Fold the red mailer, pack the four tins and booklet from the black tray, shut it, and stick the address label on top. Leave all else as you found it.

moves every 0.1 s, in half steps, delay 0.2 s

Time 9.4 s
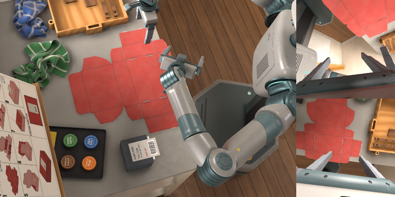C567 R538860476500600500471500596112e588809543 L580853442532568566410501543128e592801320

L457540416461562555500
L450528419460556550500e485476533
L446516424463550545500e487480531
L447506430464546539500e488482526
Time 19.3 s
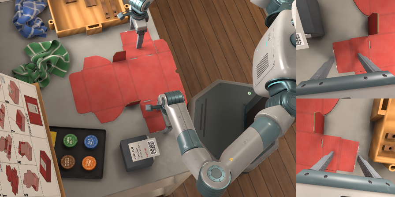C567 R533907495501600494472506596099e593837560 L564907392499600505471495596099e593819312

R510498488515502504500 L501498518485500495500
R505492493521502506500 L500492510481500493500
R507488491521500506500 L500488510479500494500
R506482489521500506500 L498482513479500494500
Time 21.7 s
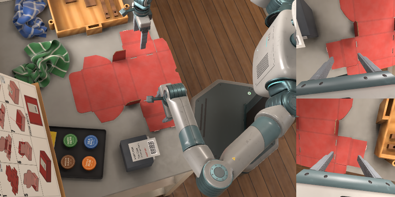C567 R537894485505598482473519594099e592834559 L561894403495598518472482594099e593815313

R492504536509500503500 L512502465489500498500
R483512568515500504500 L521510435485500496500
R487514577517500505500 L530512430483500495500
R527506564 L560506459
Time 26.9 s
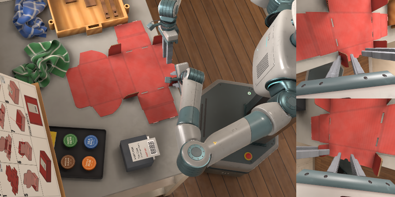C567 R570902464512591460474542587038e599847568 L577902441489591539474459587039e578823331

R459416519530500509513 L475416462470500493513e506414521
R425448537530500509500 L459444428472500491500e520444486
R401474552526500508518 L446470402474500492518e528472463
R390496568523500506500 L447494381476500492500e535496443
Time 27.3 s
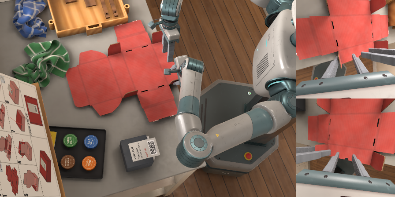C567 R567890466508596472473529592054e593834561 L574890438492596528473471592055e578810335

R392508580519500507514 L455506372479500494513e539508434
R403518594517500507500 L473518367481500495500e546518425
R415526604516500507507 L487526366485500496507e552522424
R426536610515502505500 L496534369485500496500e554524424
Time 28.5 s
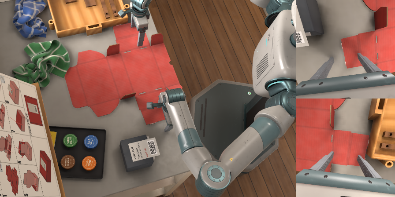C567 R535906497502600494472506596099e594838561 L565907394499600506472494596099e593820312

hold
hold
R502508500504500499500 L505472515502500500500
R504508497509500503500 L506444534506500501500e494470513
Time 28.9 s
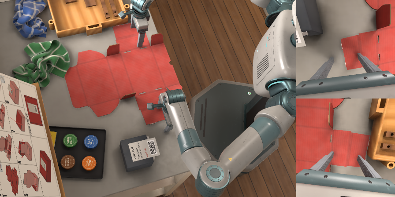C567 R535907497501600495472505596099e593838561 L565907394498600506472494596098e593820313

R512508486509502503500 L511428561509500503500e486460523
R520508472 L521432584511500504500e474462539
R531506454500504500500 L540452590511500504500e469472544
R537506445 L558472587509500503500e467478544
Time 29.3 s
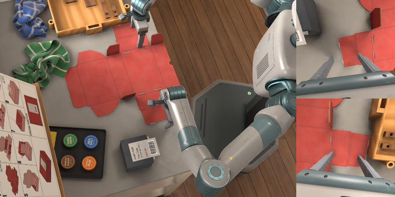C567 R535907495499600500472500596099e592837559 L566899402497600509472490595099e591815316

R539506443500504500500e485502474 L578492576506500501500
R536506449e488502478 L590504562
R524506465500502500500e491502483 L572506540
Re494504489 L542504521
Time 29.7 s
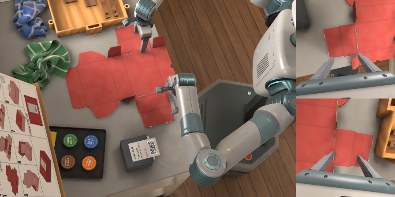C567 R540907488499600500474500597099e591836556 L575896413496599513472487595099e585812323

R508506490
hold
hold
hold
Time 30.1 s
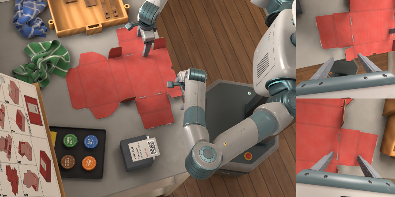C567 R542907485499600500475500597099e590836555 L582896417496599513472486595099e584812326

hold
hold
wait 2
R513484496493500497500
R527466491485498496487
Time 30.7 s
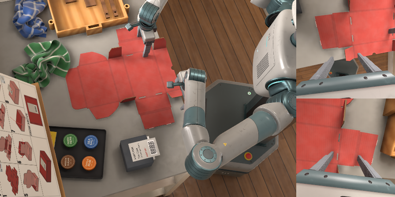C567 R542907485499600500475500597099e590836555 L582896417496599513472486595099e584812326

R547458488479496494500
R565462491477496494470 L502498502
R589476497 L502498502
R600488505489498498478
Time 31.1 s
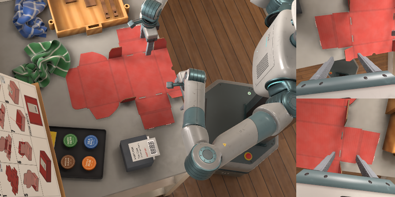C567 R549902483502599489473511596062e593836560 L582896417496599513472486595099e584812325

R580494504496500499500
hold
R518498499
R506498499
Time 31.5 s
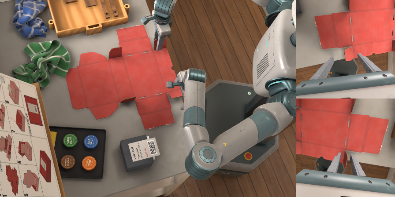C567 R561901484503599486473514595039e598837568 L582896417496599513472486595099e584812326

hold
R502498500500500500461
hold
R502498500
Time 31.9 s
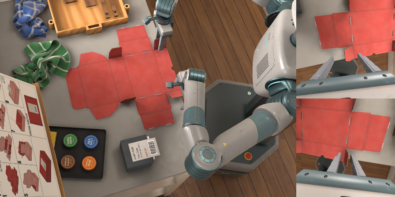C567 R561901483503599486473514595022e598837568 L582897417497599513472486595099e584812326

hold
R504498499
R510498488
R520498474500498500500
R526498463
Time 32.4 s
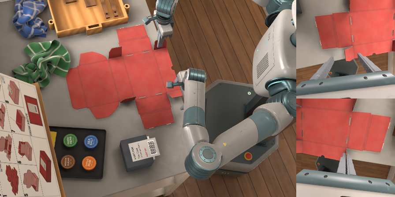C567 R561901483503599486473514595003e598837568 L582897417497599513472486595099e584812326

R528500461
R519500470e486496480
hold
hold
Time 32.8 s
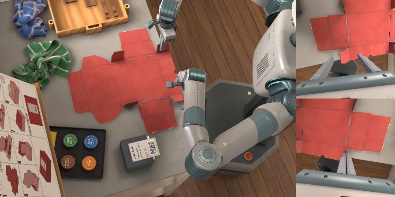C567 R565901477503599487473514595003e596837564 L582897417496599513472486595099e584812326

hold
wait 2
L494496523504502501500
L487494545509502503500
L485484553517502505500
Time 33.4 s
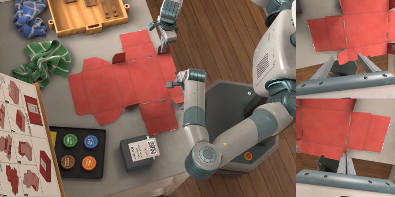C567 R565901476503599487473514595003e595836564 L581896418496599514472486595099e584812326

L488478547526502508490
L492476538530500509500
L494484534530500509479
L493496532526500508500
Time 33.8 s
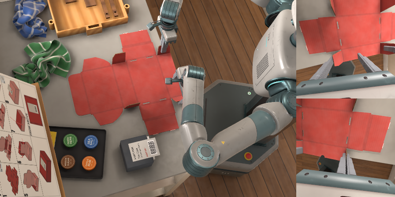C567 R565901477503599486473514595003e595836564 L579894425494597523473477593089e584814325

L492508534523500506483
L492520536519500505500
L492528538515500504489
L492534538e479528522
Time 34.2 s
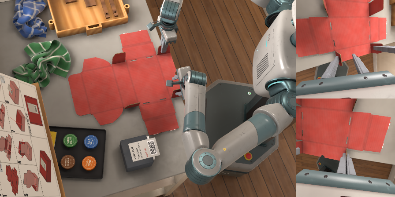C567 R565901476503599487473514595003e595836564 L577894431490592537475461589053e585819322

L494538534504500501496
L496538523
L498538513
L501528504
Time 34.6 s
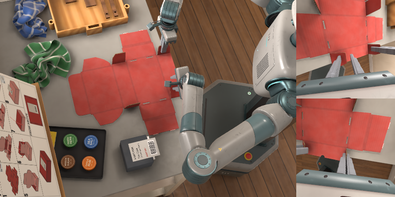C567 R565901476503599486473514595003e595836564 L576899436489591541475458587038e582823325

L502510500498500500500
L503466504491500497500
L498428502483500497503
L488406488475500494500e491406540
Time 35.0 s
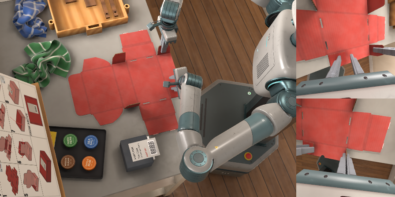C567 R565901476503599487473514595003e595836564 L576903437489591541475458587038e581825327

R502498502500498500516 L476412466470500493515e501408528
L460442432470500491500e514438500
R502498500500498500532 L447470404474500490518e526470473
R502498498500500500500 L445492382476500492500e536494447
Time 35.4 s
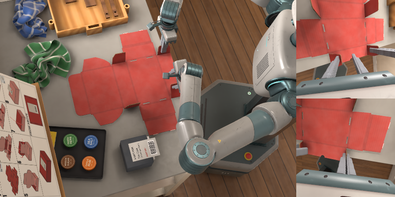C567 R565901477504599486472514595019e595836564 L572889433492596526474473593054e581811331

R495498497 L452506372481500493513e540506440
R461494497500502500500 L469516367481500497500
R421492500500502500516 L483526365483500497508
R396490518502502502500 L493536367485500496500
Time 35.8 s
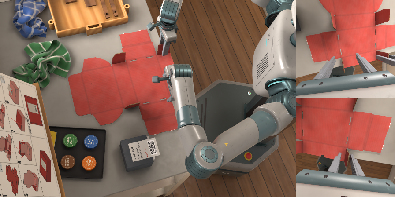C567 R565901476504599486472514595036e595836563 L565889416496599516473483595085e587811321

R389490541507502503521 L499546376487500496506
R396490569509502505500 L502564408489500498500e533534458
R403494586511500504521 L505576446492500499500
R419514583511500504500 L504574479
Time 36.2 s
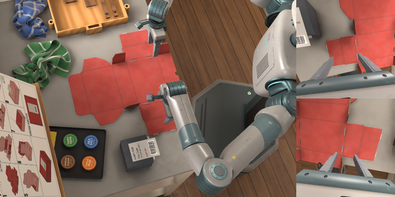C567 R549900480504599488473512595073e592835559 L563895395499600509473491596099e596816310

R435536568509500505506 L501560496
R460548541 L500534500
R481544520
R497528507
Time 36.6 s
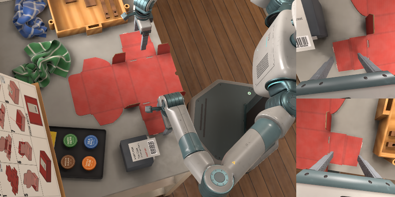C567 R536903492502600493473507596100e592836559 L563907390499600506473494596099e595821310

R500514502
R500504500500500500500
hold
hold
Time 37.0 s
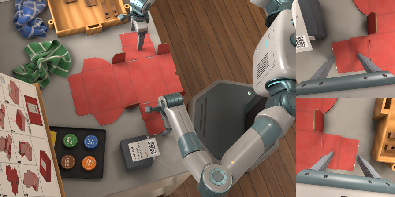C567 R534907493501600494473506596100e592838559 L563907390498600505473494596099e595821310

hold
R502502489500500500500 L500502510500500500500
R505502481 L497502519
R504500479500500502500 L498502521500500500500
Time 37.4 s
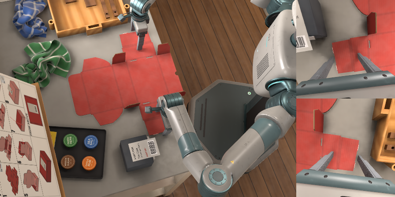C567 R534907493502600495473505596101e592838558 L563907390499600505473495596099e595821310

R505500483500498502500 L497500519500500500500
R505498491507498503500 L498498513493500497500
R503496493513498504500 L499498508487500496500
R505492493519500505500 L500492510483500495500
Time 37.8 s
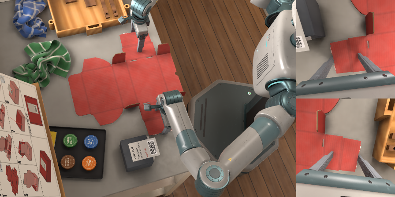C567 R535908491500600497473503596102e591838557 L563908392500600502473498596101e592820313

R505490491519500507500 L500490510481500495500
R505492491515500504500 L500492510485500496500
hold
hold
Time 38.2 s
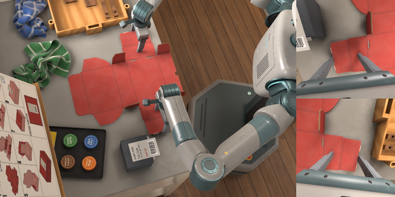C567 R535906491497600509473491596101e589834552 L563906392503600492473509596100e587818320

R505500493
hold
hold
R505494491504498501500 L500494510494500499500
R505488491513498504500 L498488513487500496500e473480543
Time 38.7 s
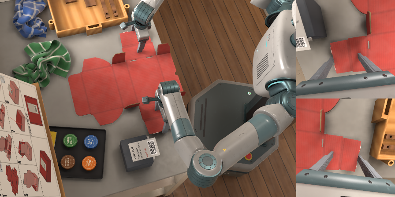C567 R535906491497599510473489596101e588834552 L563906392503599490473510596100e586817321

R506482487521498506500 L499482516477500494500
R505482485526500508500 L497480519472500493500
R507480483528500509500 L497480519470500493500
R509482480528500509500 L496482521472500493500
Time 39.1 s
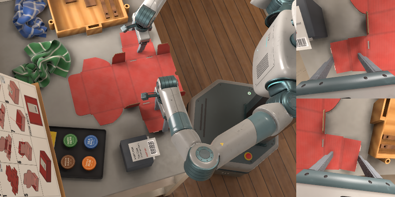C567 R535904490494598521473479594102e586831547 L562904393506598479473522594101e581813329

R510482478528500509500 L494482525472500493500
R510482474526500508500e478476431 L495482527474500492500
R510486476521498506500e484474442 L494486525479500496500
Re491470459 L498492521
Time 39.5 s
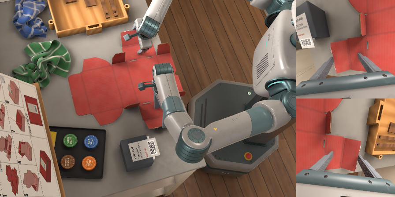C567 R536901488489592537475462589102e582827537 L562901395511592463474539588101e574810343

R503498495494498499500e502476498 L501498506507502503500
R499502508477500494500e513490540 L505502495524502508500
R495506519461500488500e523510575 L507504483539500512500
R493508528455500485500e530526592 L510506474545500513500
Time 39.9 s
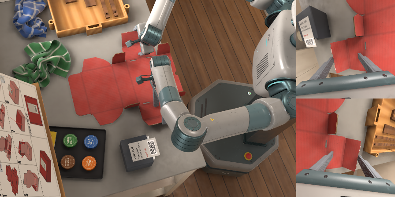C567 R536900487488591539475459588101e582822535 L561900396511591461475541588100e574810346

R492508534451500486500e535534597 L511506468549500514500
R492504536453500488500e538532593 L513504467547500514500
R495500527466500492500 L512502474534500510500
R499498516 L508498486
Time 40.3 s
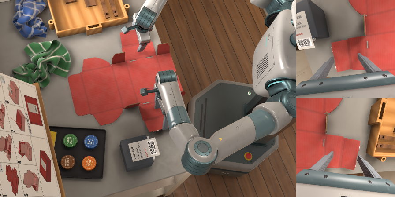C567 R534901491496599515473485595100e587826550 L562902392504599485473516595099e585813324

R499498506
hold
hold
hold
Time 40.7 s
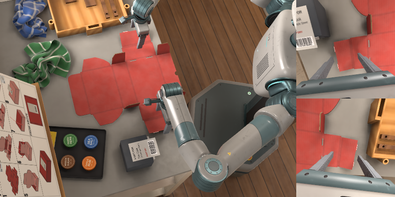C567 R534901493498600507472493596100e590827554 L563902390502600493473507596099e590815317

R502512498489500498500 L501512504511500502500
R501524494479500494500 L497524509521500506500
R504526487479500494500 L495526515523500506500
R505514483483500497500 L494514521
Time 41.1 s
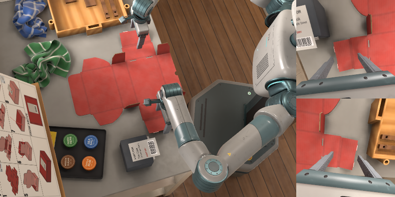C567 R534903493499600502472498596100e590829555 L563903390501600498473503596099e591817315

R507494481494500499500 L496494521
R507480483 L497480519
R507468483498500498500 L497466519502498502500
R508460478491500497500 L496460523507500503500
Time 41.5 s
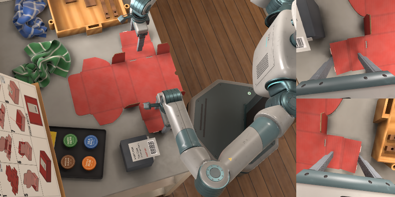C567 R534904490501600496473504596101e591831556 L562904393499600504472496596100e592819313

R510458474483500495500 L495456527515500505500
R511456470477500494500 L492454534523500506500e519490482
R514458463475500494500 L490456538526500508500e518494485
R515462457477500494500 L489462542523500506500
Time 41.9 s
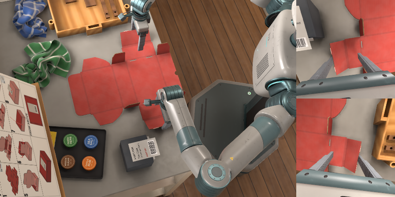C567 R535897487503599490473510596101e591830557 L561898396498600510472490596100e594817312

R516470455 L490470546
R513480459 L491478542509500503500
R505494493502500500500 L499492508498500500500
R492504534509500503500 L512504465492500499500
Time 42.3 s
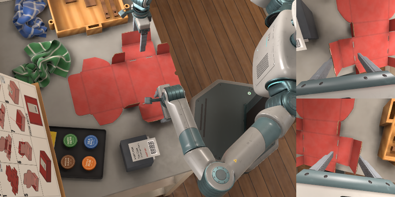C567 R537892480505598481473520594101e591830557 L559893403495598519473480594100e594816312

R483510566513500504500 L521510433487500496500
R485506576515504505500 L523510431487500496500
R512486547515526504500 L505496491500500500500e505498495
R543464513513552502493 L486482559517500505476e484498515
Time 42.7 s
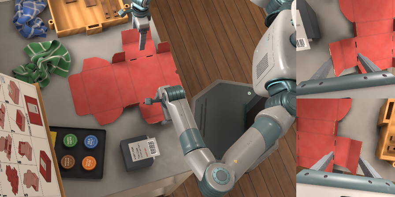C567 R535894487504599486473514595101e592829558 L561894396496599514472486595099e597816309

R568452484510574500500 L470476617530500509500e462504537
R579454474508582501487 L463480640539500512460e457514542
R578464470508584499500e507458503 L460496645543500513471e457528542
R574476469506584497497e503464495 L459510647545500515473e456542540
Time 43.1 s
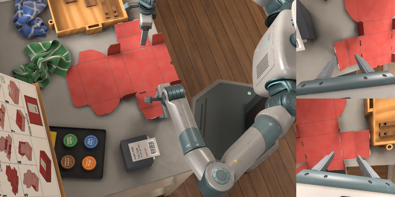C567 R545887487499600493512507599086e594823561 L557891411492596528473471592046e593817313

R572486469505582495500e498470488 L460524647547500514500e456556540
R570494470505582495500e496476487 L460530647547500514486
R568498472505582495500e493480483 L462532643545500513500
R564498473505582495500e493482483 L463532638543500513483
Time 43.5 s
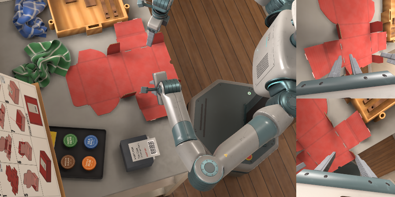C567 R554885483498600497550504586083e595817560 L551894432487587548476450583017e586823320

R555504478503584495500e493486483 L465532628536500510500
R546510482502584498497 L471532615528500509500
R532514486502576498500 L476532594519500507500
R521512492500564500500 L482534572
